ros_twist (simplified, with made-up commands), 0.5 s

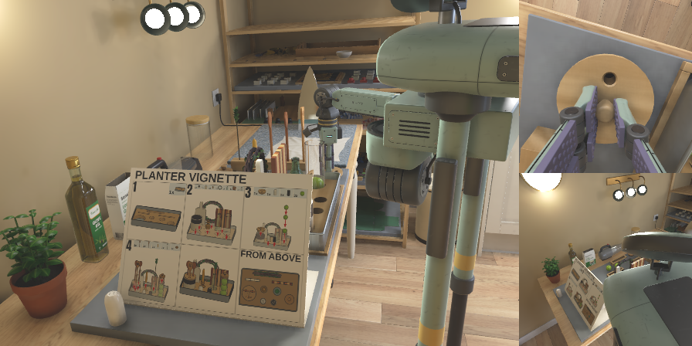R 617 -444 72, 1 -1 -100, -57 82 -1, 15. Base. Camera -44 840 625, 56 -74 -37, -81 -58 -7

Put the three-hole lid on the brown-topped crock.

twist: {linear: {x: -0.002, y: 0.001, z: 0.054}, angular: {x: 0.00, y: 0.00, z: 0.00}}
gripper: {position: 0.007}
cmd_vel: {linear: {x: 0.000, y: 0.000}, angular: {z: 0.000}}
